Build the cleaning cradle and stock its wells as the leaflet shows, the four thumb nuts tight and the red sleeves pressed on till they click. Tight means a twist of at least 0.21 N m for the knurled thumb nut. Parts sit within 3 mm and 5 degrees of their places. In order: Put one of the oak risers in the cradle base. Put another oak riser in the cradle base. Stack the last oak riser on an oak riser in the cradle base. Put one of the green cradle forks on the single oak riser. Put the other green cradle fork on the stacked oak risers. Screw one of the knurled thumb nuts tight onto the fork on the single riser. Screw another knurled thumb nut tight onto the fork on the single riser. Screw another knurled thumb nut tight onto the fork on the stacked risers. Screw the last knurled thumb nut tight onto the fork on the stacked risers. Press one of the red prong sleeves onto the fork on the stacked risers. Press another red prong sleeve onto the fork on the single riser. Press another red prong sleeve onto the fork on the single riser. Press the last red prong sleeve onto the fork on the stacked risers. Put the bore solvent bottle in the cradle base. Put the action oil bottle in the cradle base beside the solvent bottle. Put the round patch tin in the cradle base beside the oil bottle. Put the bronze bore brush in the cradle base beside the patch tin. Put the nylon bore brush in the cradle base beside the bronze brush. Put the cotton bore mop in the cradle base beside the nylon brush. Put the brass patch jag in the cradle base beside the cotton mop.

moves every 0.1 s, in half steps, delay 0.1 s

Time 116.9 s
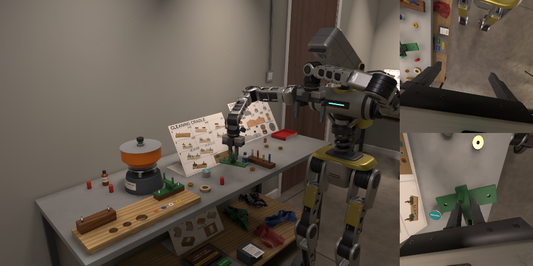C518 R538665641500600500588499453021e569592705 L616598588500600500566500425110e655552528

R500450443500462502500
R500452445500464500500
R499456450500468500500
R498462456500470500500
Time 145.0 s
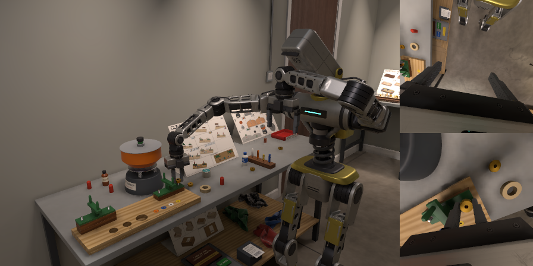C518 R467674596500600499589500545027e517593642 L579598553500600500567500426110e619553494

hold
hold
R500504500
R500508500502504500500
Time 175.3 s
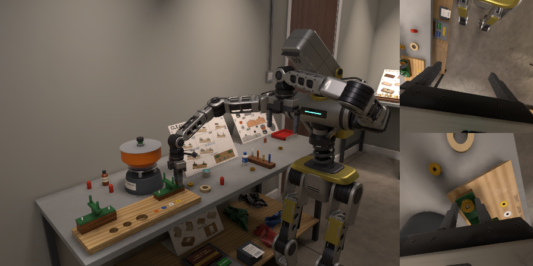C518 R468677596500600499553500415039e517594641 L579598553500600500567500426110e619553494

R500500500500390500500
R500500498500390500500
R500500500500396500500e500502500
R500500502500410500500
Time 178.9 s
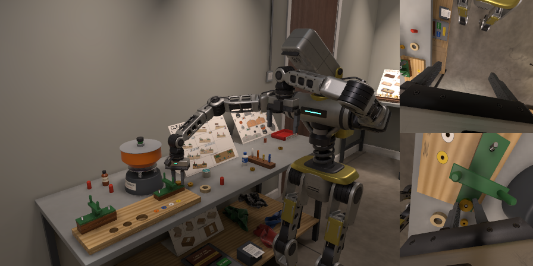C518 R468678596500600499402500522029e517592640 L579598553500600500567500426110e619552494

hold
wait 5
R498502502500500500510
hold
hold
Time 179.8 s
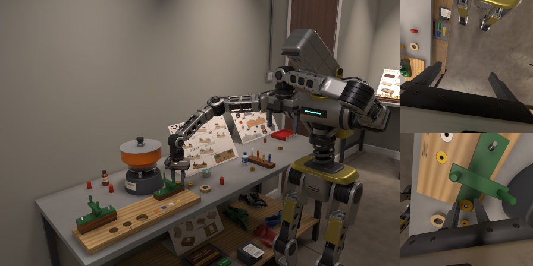C518 R468678597500600500403500522039e517592640 L579598553500600500567500426110e619552494

hold
R502488498
R502468500
R508452501500496500500
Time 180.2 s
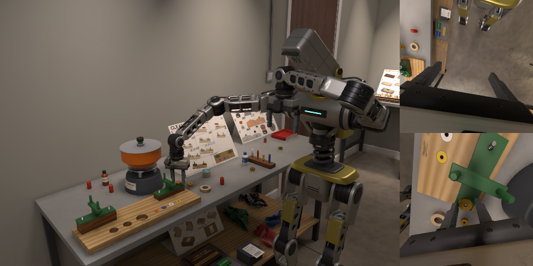C518 R468676597500600500403500522039e517592641 L578598553500600500567500426110e619552494

R524444499500488500500e506466531
R544450498500478500511
R564468499500470500500
R575486500500466500500
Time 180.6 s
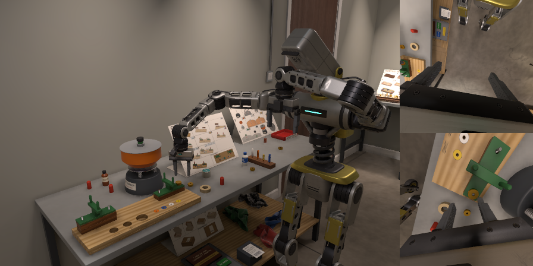C518 R475665597500600500401500511050e518586647 L579598553500600500567500426110e619552494

R579494499500464498500
R577498499500464498500
R570500498500466500500
R561502500500472500500
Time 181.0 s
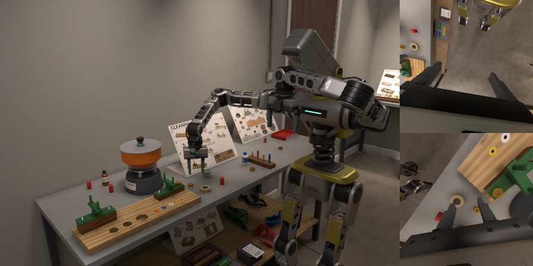C518 R494664597500600499402499481050e523585659 L579598553500600500567500426110e619552494

R550500499500478498500
R536500499502484498500
R524500499502488500500
R514502500500494500500
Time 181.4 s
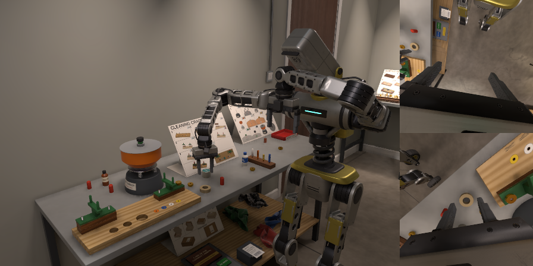C518 R501664596500600500405500468050e524585661 L579598553500600500567500426110e619552494

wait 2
R500500500
hold
B498500500
B493500500
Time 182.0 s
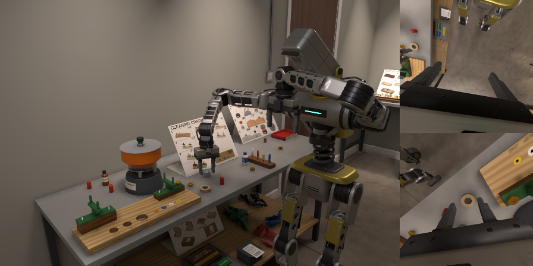C518 R503664597500600500406500467050e524585661 L579598553500600500567500426110e619552494

B486500500
B479500500
B473500499
B466500499
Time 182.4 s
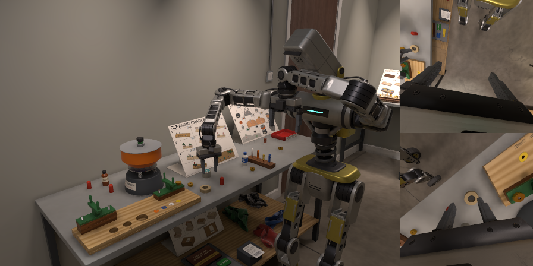C518 R507664600500600500406500467050e528585665 L582598557500600500567500426110e623552498

B460500499
B454500500
B449500500
B444500499
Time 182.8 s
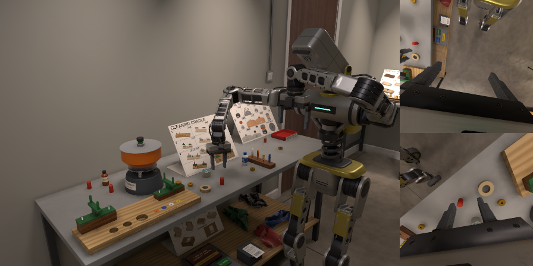C518 R521664614500600500406500467050e545585681 L597598570500600500567500426110e640552513

B440500499
B436500499
B434500499
B431500499
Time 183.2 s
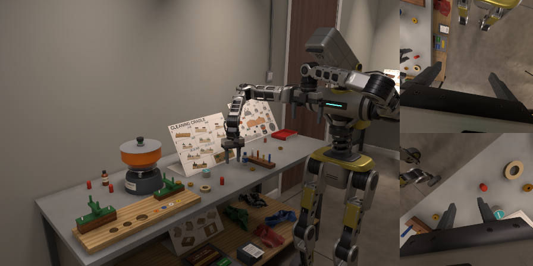C518 R539664630500600500405500467050e561585695 L614598586500600500567500426110e654552527

B430500499
B429500499
B428500499
B428500499
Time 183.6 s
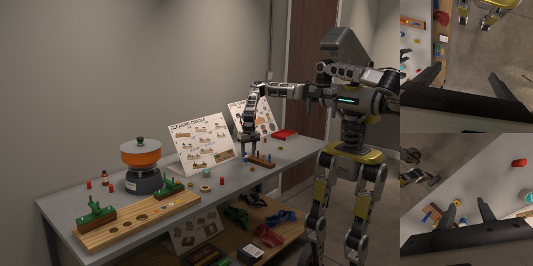C518 R562664651500600500405500468050e584585715 L637598607500600500567500425110e677552547

B430500499
B432500499
B435500499
B438501499
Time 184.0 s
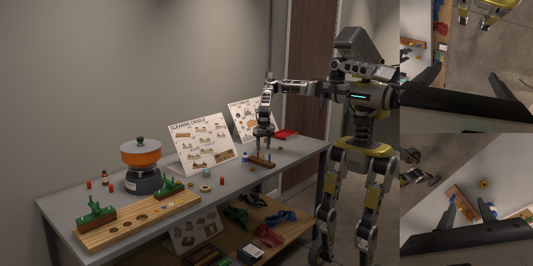C518 R585664672500600500405500468050e607585736 L660598628500600500566500425110e700552568

B441501499
B446500499
B451499499
B456500499
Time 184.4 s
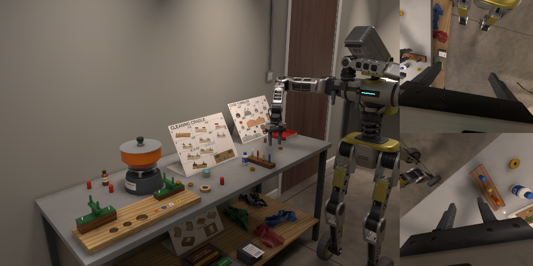C518 R605664689500600500405500468050e627585754 L680598645500600500566500425110e719552585

B462500500
B468500500
B475500500
B482500499
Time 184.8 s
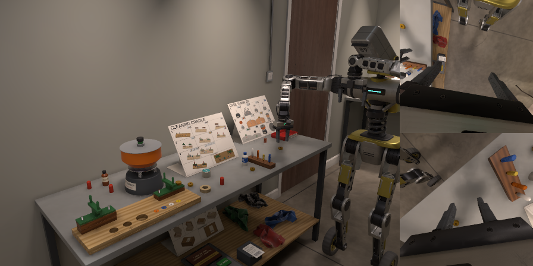C518 R618664701500600500405500468050e640585765 L693598657500600500566500425110e732552597

B489500500
hold
hold
hold
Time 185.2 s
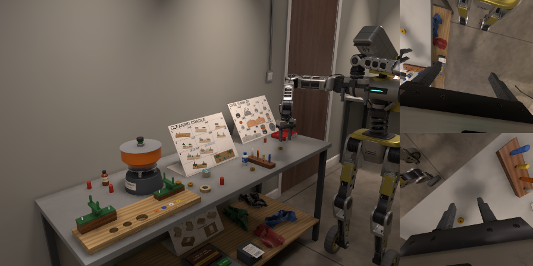C518 R622664704500600500405500468050e644585769 L697598660500600500566500425110e736552600

hold
hold
R502504514500494500500
R502510530500486500500
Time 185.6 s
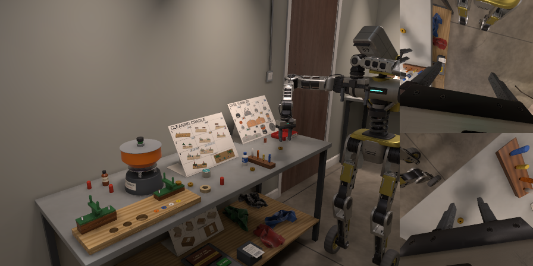C518 R622664704500600500405500468050e644585769 L697598660500600500566500425110e736552600

R505516548500480500500
R507520562500474500500
R508522572500468500500
R509524576500466500500
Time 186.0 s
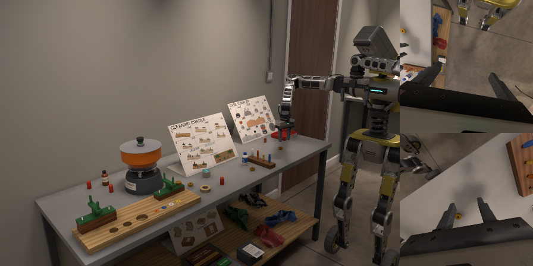C518 R623668716500600500412500452050e651587779 L697598660500600500566500425110e736552600

R509524576500468500500
R506522574500468500500
R507522568502470500500
R506524558502474500500
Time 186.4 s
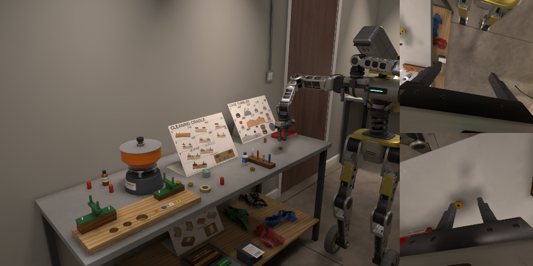C518 R624672730500600499425500434050e659588787 L697598660500600500566500425110e736552600

R504528544500480500500
R502530532500486500500
R501526518
R501520506500498500500
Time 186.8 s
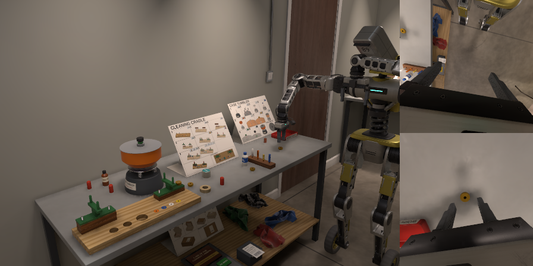C518 R625678741500600500436500423050e663588791 L697598660500600500566500425110e736552600

R500510502
hold
hold
hold
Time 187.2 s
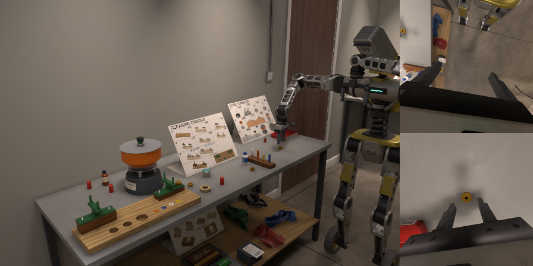C518 R625681742500600500437500422050e663588790 L697598660500600500566500425110e736552600

hold
hold
R498500498
hold
R500500498
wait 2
R502520500
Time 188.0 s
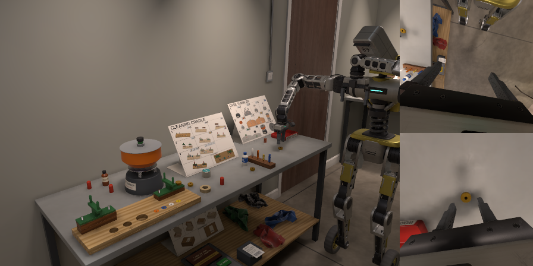C518 R625681741500600500437500422050e662588790 L697598660500600500566500425110e736552600

R502538500
R500544500500498500500
R500540500
R500530500
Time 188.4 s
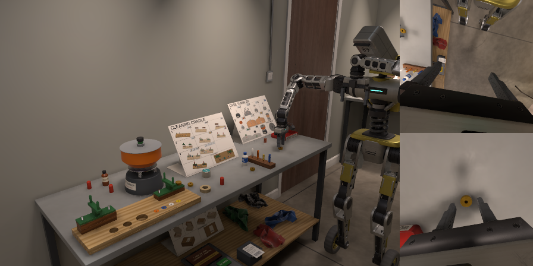C518 R625687741500600500437500422050e659588787 L697598660500600500566500425110e736552600

R500520500
R500508500
hold
hold
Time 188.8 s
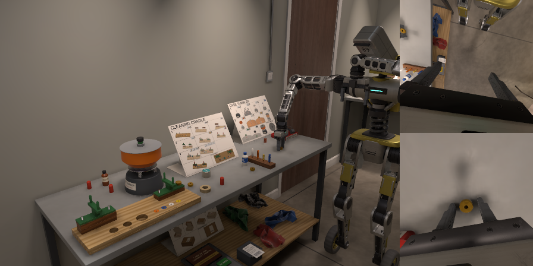C518 R625692741500600500438500422050e657589785 L697598660500600500566500425110e736552600

R500500500500500500460
R500500500500500500460
R500500500500500500467
hold
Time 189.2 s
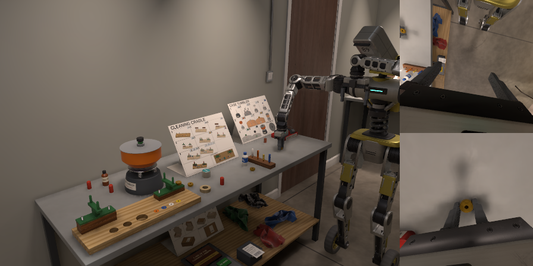C518 R625692741500600500438500422029e657589785 L697598660500600500566500425110e736552600

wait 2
R500482500
R497462496
R484440486500492500500
R470428474500484500500
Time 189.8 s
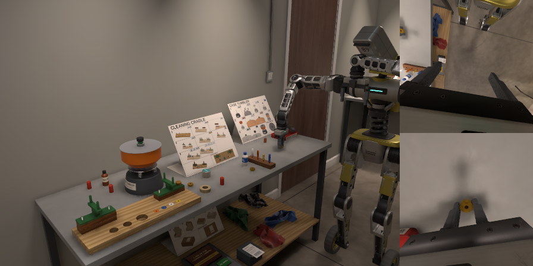C518 R625688741500600500438500422029e659589787 L697598660500600500566500425110e736552600

R456428462500476500500
R445436451500470500500
R438442446502466498500
R435446442502466500500
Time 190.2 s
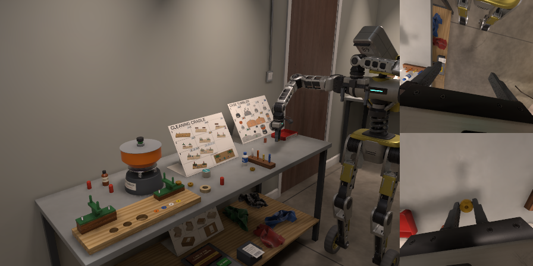C518 R616673733500600500452500412029e656588785 L697598660500600500566500425110e736552600

R435448442500466500500
R438448444498466500500
R442454450500470500500e462486447
R449460457500474502500e468484448 Le500496500
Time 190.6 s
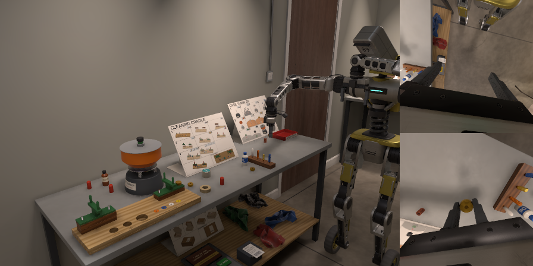C518 R602661721501600500476500403029e647587774 L697598660500600500566500425110e736552600

R459466463500478502500
R468472472500482500500
R477480481500488500500
R486488488500492500500
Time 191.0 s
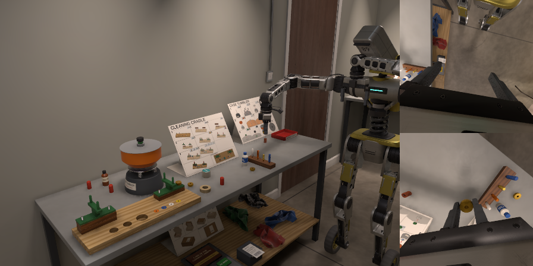C518 R593654712500600500494500400029e641584764 L697598660500600500566500425110e736552600

R493494495
R498498498
hold
hold
B502500500
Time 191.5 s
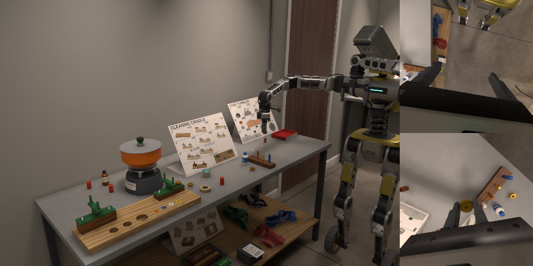C518 R591652711500600500497500400029e640584761 L697598660500600500566500425110e736552600

B506500500
B512500500
B519500501
B525500501
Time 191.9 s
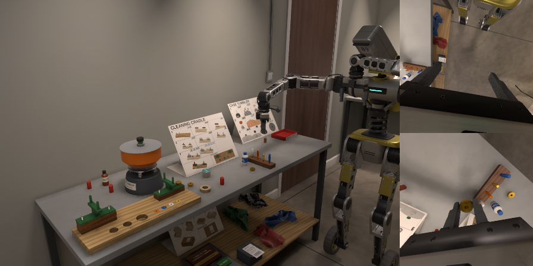C518 R588652709500600500497500400029e638584760 L694598658500600500566500425110e734552598

B531500501
B537500500
B542500501
B547500501
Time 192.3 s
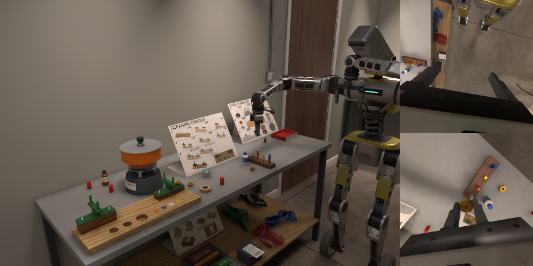C518 R576652697500600500497500400029e625584748 L681598646500600500566500425110e721552586

B552500501
B556500501
B560500502
B563500502
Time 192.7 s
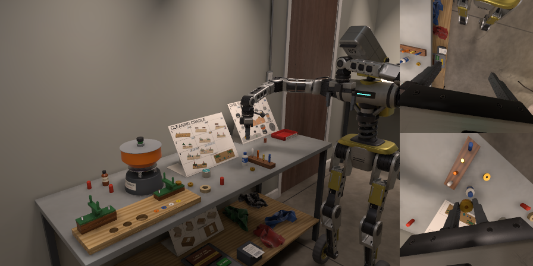C518 R560652682500600500498500400029e611584736 L666598632500600500567500425110e708552575

B566500501
B569500501
B571500502
B572500502
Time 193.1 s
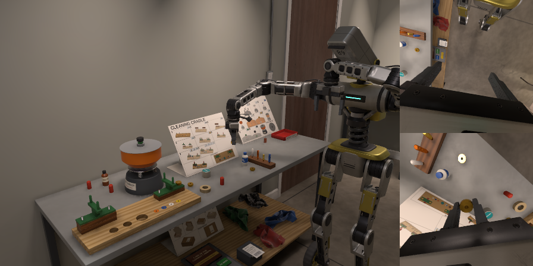C518 R538652662500600500498500400029e589584716 L644598612500600500567500426110e687552555

B572500502
B572500501
B572501501
B571501502
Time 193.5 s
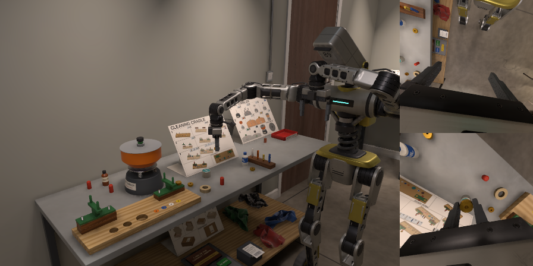C518 R511652637500600500499500400029e560584689 L618598588500600500567500426110e658552529

B569500502
B567500502
B564500501
B561500501
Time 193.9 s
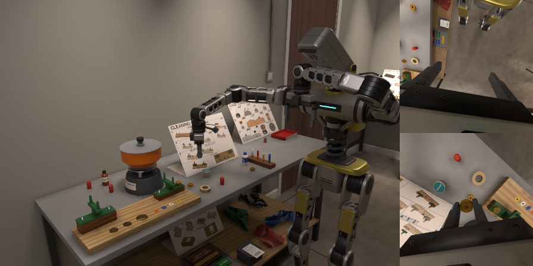C518 R491652618500600500499500400029e543584673 L598598570500600500568500426110e642552513

B558500501
B554500502
B549500501
B543500501
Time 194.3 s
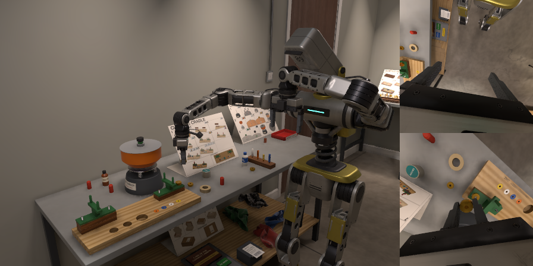C518 R473652601500600500500500400029e523584655 L580598553500600500568500427110e623552496

B538500501
B533500501
B527500500
B521500500
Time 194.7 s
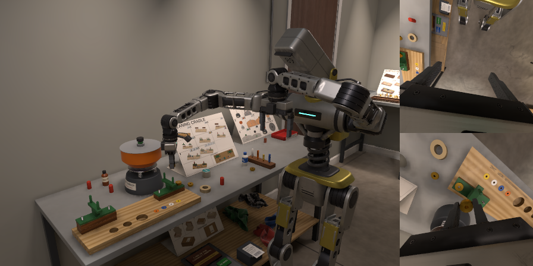C518 R460652589500600500500500400029e508584641 L567598541500600500568500427110e609552482

B515500501
B508500501
hold
hold
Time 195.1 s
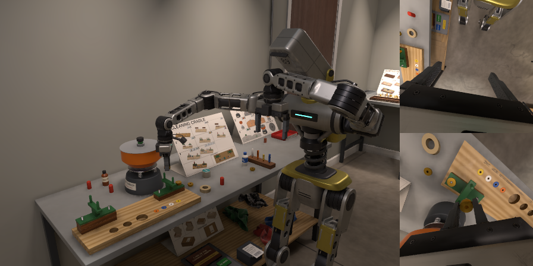C518 R457652586500600500500500400029e505584638 L564598538500600500568500427110e606552479

hold
hold
hold
hold
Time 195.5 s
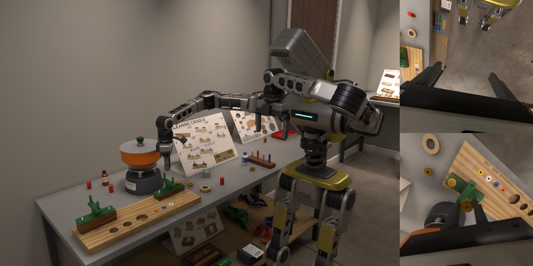C518 R457652586500600500500500400029e505584638 L565598538500600500568500427110e606552479

R489512491500494500500
R475528479500486500500
R463544469500480500500
R459552465500476502500
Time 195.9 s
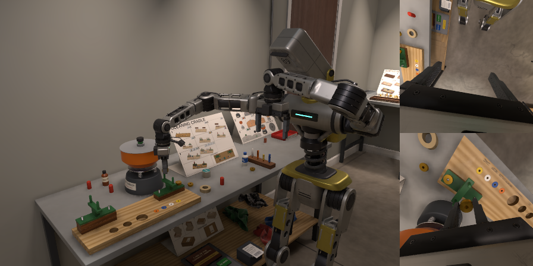C518 R454656583501600500507500400029e504585634 L565598538500600500568500427110e606552479

R464550473500480502500
R475546481498486502500
R486536490498492500500
R493522495500496500500
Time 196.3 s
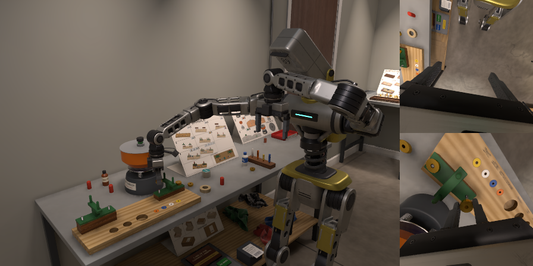C518 R447667577500600500520500402029e501591622 L565598538500600500568500427110e606552479

R498510498
hold
hold
hold
hold
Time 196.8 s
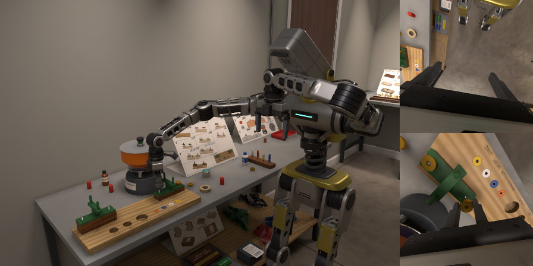C518 R447669577500600500521500402029e501592619 L565598538500600500568500427110e606552479

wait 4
R502512500
R502522500
R502524500
R500520500
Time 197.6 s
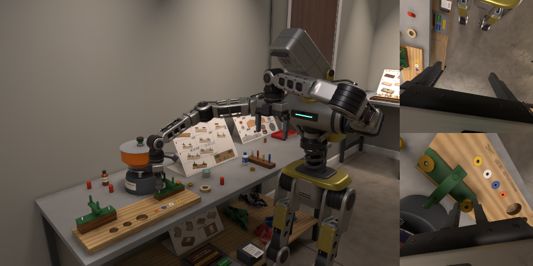C518 R447672577500600500521500402029e501594619 L565598538500600500568500427110e606552479

R500516500
R500510500
hold
hold
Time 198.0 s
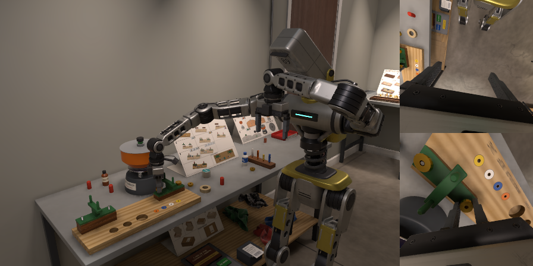C518 R447675577500600500521500402029e501595618 L565598538500600500568500427110e606552479

hold
R500504500
R500508500500504500500
R500506498500522500500
R500502498500544500500e499496496
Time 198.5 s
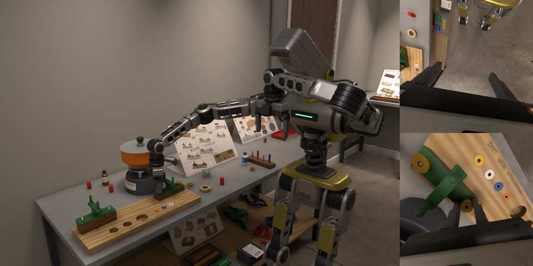C518 R447676577500600500514500401029e501596618 L565598538500600500568500427110e606552479

R500502498500572500500
R500502500500594500500
R500502500500602500500
R500502500500604500500e500496500
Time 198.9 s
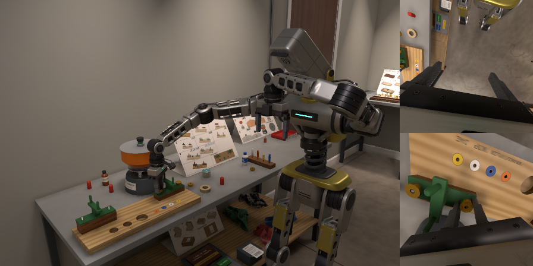C518 R447676577500600500461500408029e501596617 L565598538500600500568500427110e606552479

R500502500500604500500
R500502500500604500500
R500502500500604500500e500492498
R500502500500604500500
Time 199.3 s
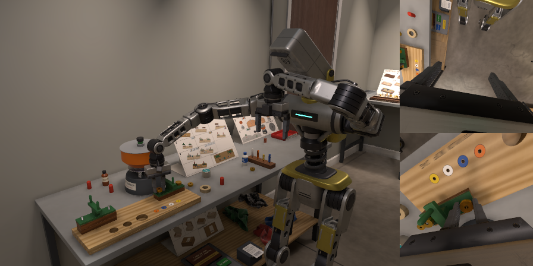C518 R447676577500600500407500463029e501595617 L565598538500600500568500427110e606552479

R500502500500604500500
R500502500500600500500
R502502500500582500500
R502502500500560500500
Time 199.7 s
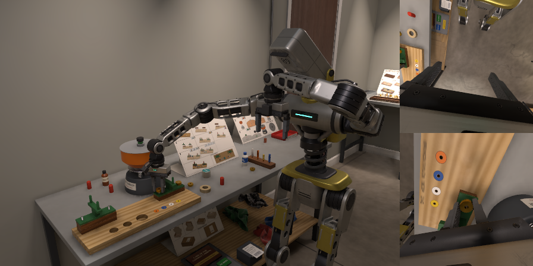C518 R447676577500600500407500536029e501594617 L565598538500600500568500427110e606552479

R502502500500532500500
hold
hold
R502502500502500500510
